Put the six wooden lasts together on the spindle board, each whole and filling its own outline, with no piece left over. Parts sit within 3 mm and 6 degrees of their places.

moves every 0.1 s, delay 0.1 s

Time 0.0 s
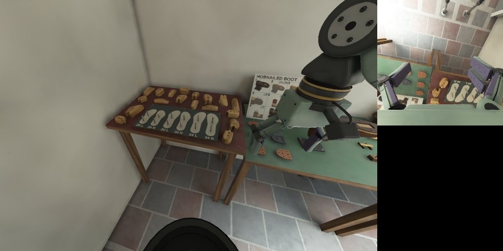C541 R558565296500600500400500504120e581544219

hold
B502502499
B508506497
B516512494
B524518491
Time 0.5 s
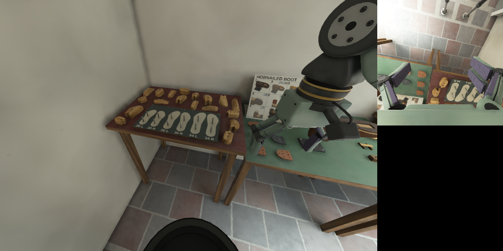C541 R558565296500600500400500504120e581544218

B532524488
B539530485
B544534483
B549537482
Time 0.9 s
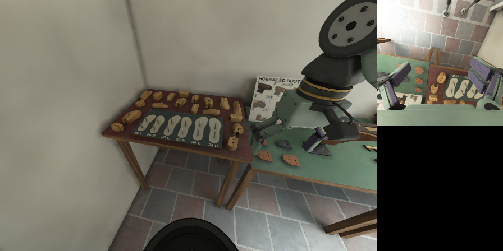C541 R558565296500600500400500504120e582544217

B553540480
B556542479
B558543478
B557542479
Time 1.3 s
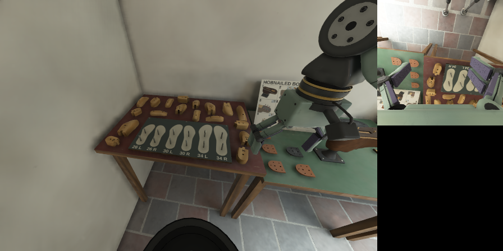C541 R558565296500600500400500504120e583544216

B556542479
B553541479
B549537481
B545534483
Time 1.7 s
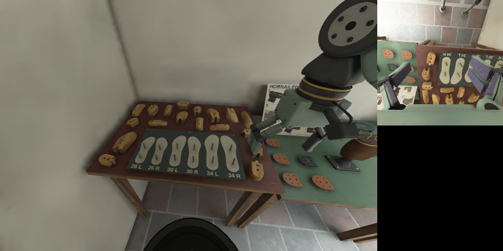C541 R558565296500600500400500504120e583544216

B539529485
B533525487
B526519490
B517513494
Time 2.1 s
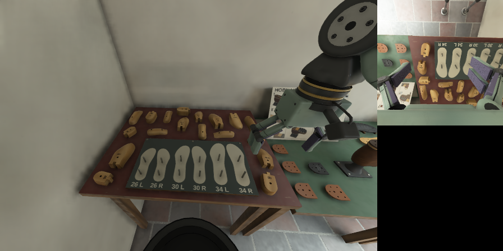C541 R558565296500600500400500504120e581543218

B509507497
hold
hold
hold
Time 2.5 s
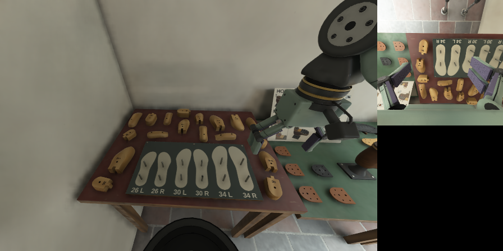C541 R558565296500600500400500504120e581544219

hold
R500501500500500500460
R503506500500501500460
R508513501500502500460e501505495
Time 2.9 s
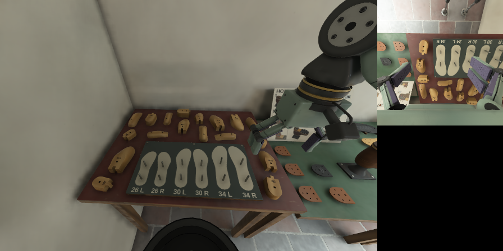C541 R558565296500600500400500504118e581544218

R515525502500505500460e498504488
R522537503500507500460e497505483
R528548503500509500460e501514484
R531554504500510500467e506523489
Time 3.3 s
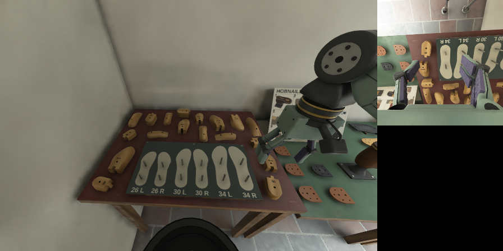C541 R565577297500600500401500512085e581546215

R531556504500510500500e507526491
R529554503501509500500e506526492
R524548502501507499500
R518540502501505499500
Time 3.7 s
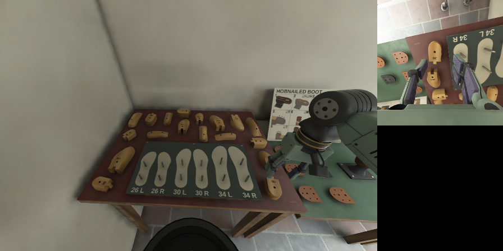C541 R577600299499600500403499525057e583556211

R511529502500503499500
R505518501500502500500
R501510501
R500505500
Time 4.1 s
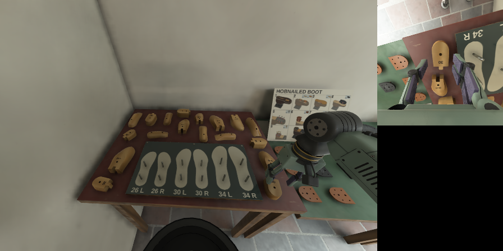C541 R581611299499600500404499529057e585563210

hold
R500501500
hold
R500500500
R500501500
R499506500e499498499
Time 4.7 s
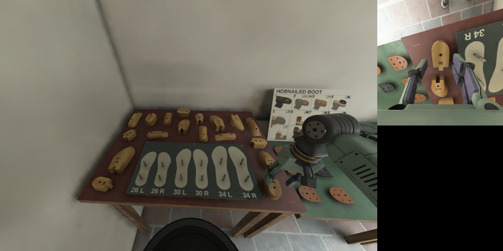C541 R581612299500600500404500529057e585564210

R498512501e500502500
R499519501e501507499
R500523501
R500522500
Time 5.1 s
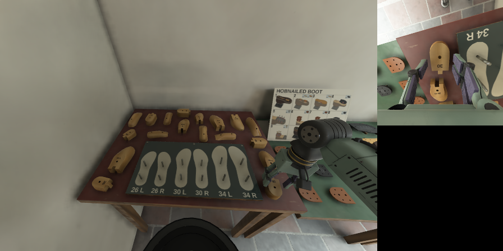C541 R581618299500600500404500529057e585564210

R500516500
R500508500
hold
hold
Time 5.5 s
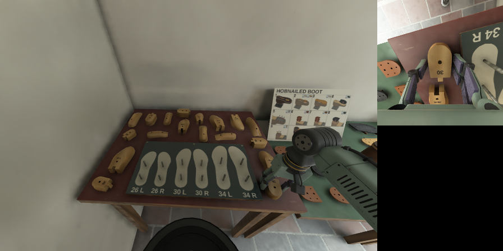C541 R581623299500600500404500529057e586568210

hold
R500500500500500500460
R500500500500500500460
R500500500500500500460
R500500500500500500460
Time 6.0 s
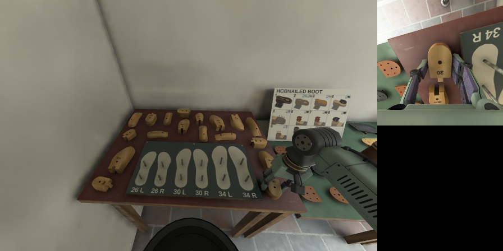C541 R581623299500600500404500529048e586568209

R500500500500500500490
R500500500500500500490
R500496500500500500490
R500490500
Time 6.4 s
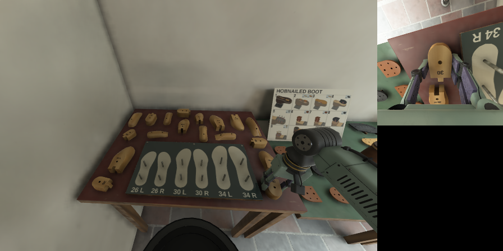C541 R581623299500600500404500529047e586568209

R500480500
R499470501
R490467502500499500500e498481504
R475470503500497500500e498480507
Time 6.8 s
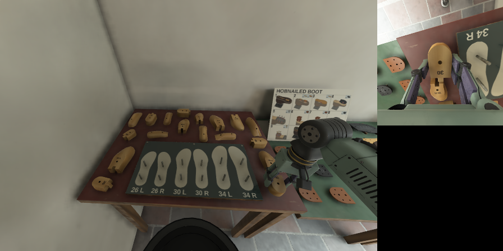C541 R580614300500600500404500529047e585565210

R459476505500496500500e499481511
R448481507500495500500e501484516
R441484508500494500500e502483522
R439488508500494501500e502482527
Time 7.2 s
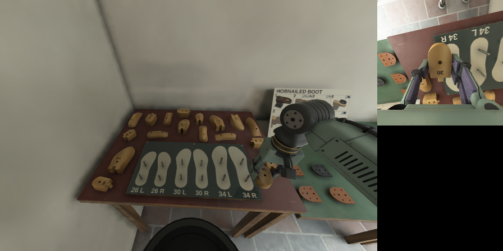C541 R563605302501600500403501523047e585557214

R436491508500494501500e501480532
R437494508500495501500e500480537
R436497508500494501500e501486545
R438500508500494501500e503497554
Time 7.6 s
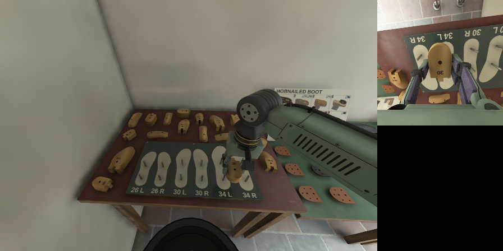C541 R537601305501600500401501515047e585549227

R445506507500495501500e501500553
R456511506500496501500e502508549
R472514504e503515536
R487514502500499501500
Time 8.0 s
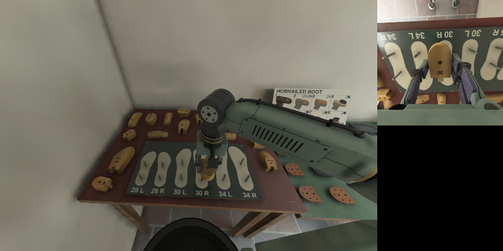C541 R515605308501600500400501508047e586549252

R496512500
R500507500
R500504500
hold
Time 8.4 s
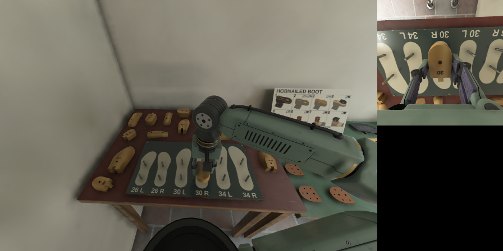C541 R514608308500600500400500508047e586552253

hold
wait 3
R500501501
R500503502500500501500
R500505502
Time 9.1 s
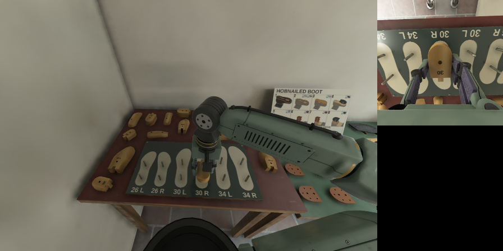C541 R514609308500600500400500508047e586552254

R500506500
R500508499
R500511499
R500516500
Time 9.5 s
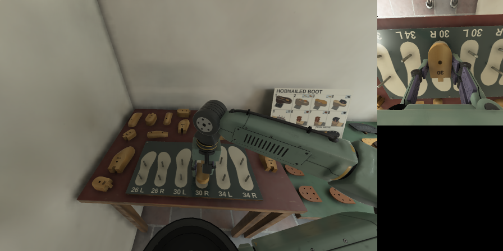C541 R514612308499600500400499508047e587553254

R500519500
R500517500
R500513500
R500508500
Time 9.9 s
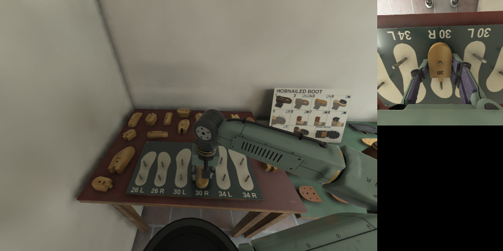C541 R514619308500600500400500508047e588557255

R500505500
hold
hold
R500500500500500500510
hold
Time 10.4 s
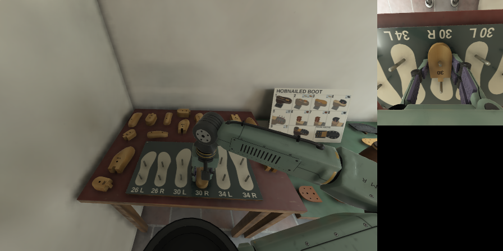C541 R514620308500600500400500508047e588557255

hold
hold
hold
hold
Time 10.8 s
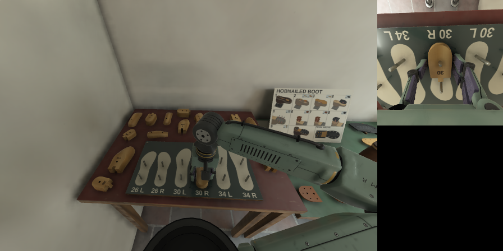C541 R514620308500600500400500508057e588557255

R500494500500500500512e499494498
R500486500
R501477503
R503472508500499500500
R509475522500497500500
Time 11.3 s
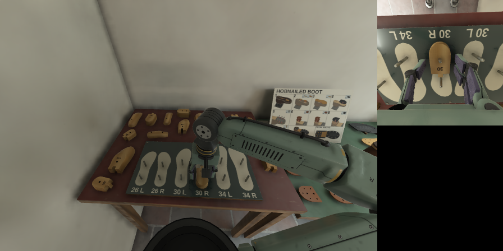C541 R514615309500600500400500508068e587555255

R515481537500496500500e496497516
R520487550500495500500e494498523
R523490557500494499500e493500529
R523493559500494499500e492503532
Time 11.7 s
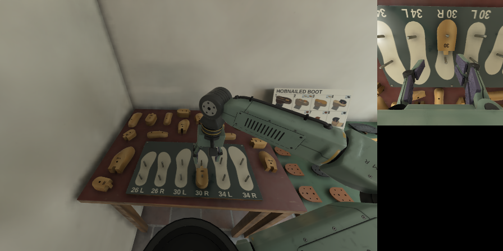C541 R520607322499600500400499503069e586553260

R524495560500494500500e491504533
R524498560501494500500e489504533
R524499560501494499500e487504534
R524501560501494499500e485507536
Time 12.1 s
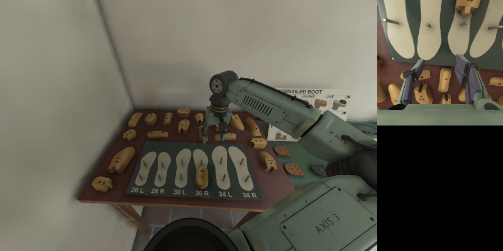C541 R530604346499600499400499494069e582555274

R524502560501493499500e483507536
R524505559501493499500e480508537
R522507557502494499500e478508536
R519511549502495499500e479510532
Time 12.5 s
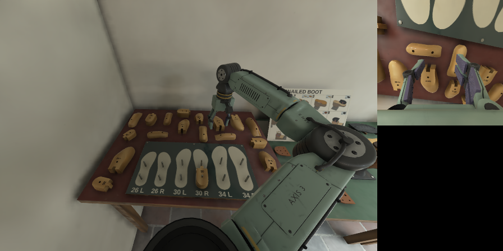C541 R539605371499600498401499485069e574558289

R515514538501496499500e482509525
R509514522
R504513511
R502510503
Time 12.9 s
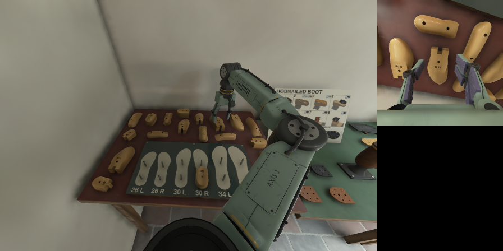C541 R545610387499600499402499479069e567561300

R500506501
hold
R500501500
hold
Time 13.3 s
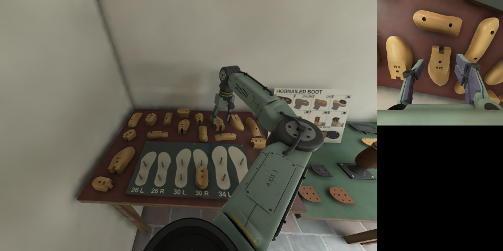C541 R546612388500600499402500479069e567563301

hold
R500506500
R500513500
R500520500500499500500
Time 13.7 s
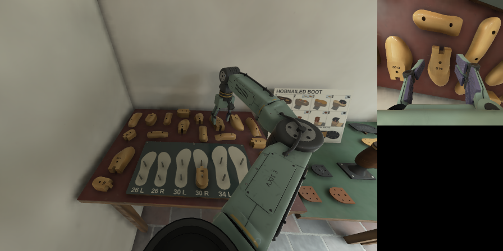C541 R546614388500600500402500479069e567563301

R500523500
R500521500
R500516500
R500508500
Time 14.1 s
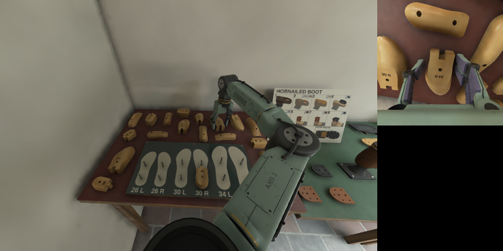C541 R546623387500600500402500478069e568568300

hold
hold
R500500500500500500460
R500500500500500500460
R500500500500500500460
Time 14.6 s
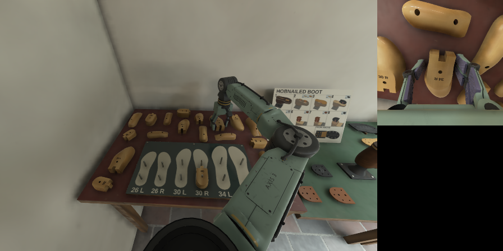C541 R546624388500600500402500478069e569569300

R500500500500500500460
R500500500500500500460
R500500500500500500490
R500499500500500500490
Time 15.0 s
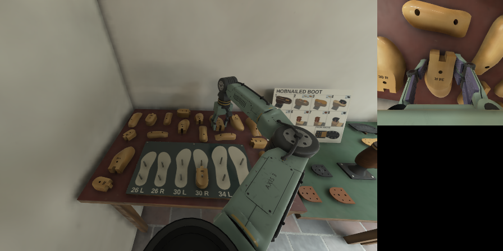C541 R546624387500600500402500478059e569569300

R500494500500500500490e499493499
R500486500
R500474499
R501466496
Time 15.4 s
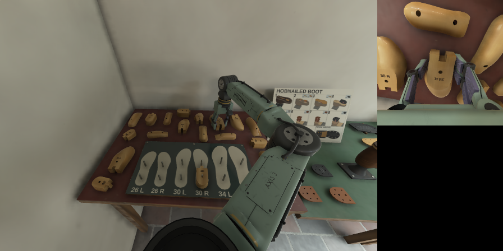C541 R546621387500600499402500478058e568567300

R504466483500501500500
R506472468500502500500e518483472
R509479453500503500500e526484459
R510482444500503500500e529488450
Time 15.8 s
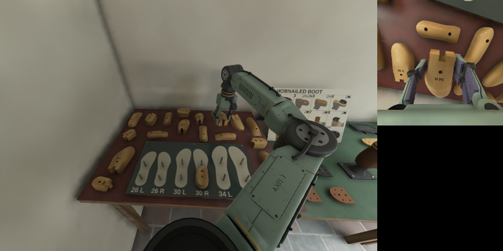C541 R547609381500600500402500480058e571561295

R511486440500503501500e527492447
R512488438499504501500e524494445
R512491437499504501500e520496445
R512493438499504500500e517498443
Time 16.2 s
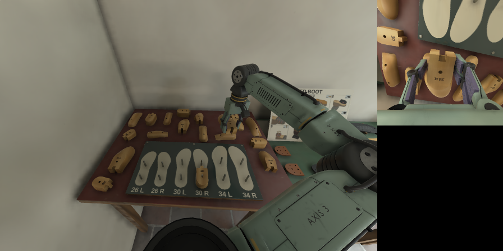C541 R552602357500600501401501484058e583557273

R511497438499503500500e513499441
R511500441499503501500e509503443
R509506451499503501500e506507452
R507512464e504510464
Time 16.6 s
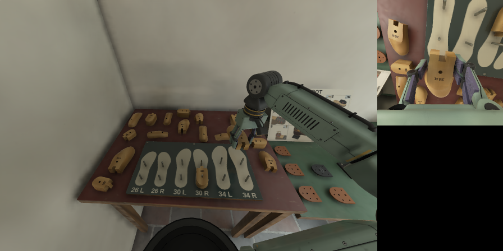C541 R556601332501600501401501489058e588556249

R503515480
R501514492
R500509499
R500505500
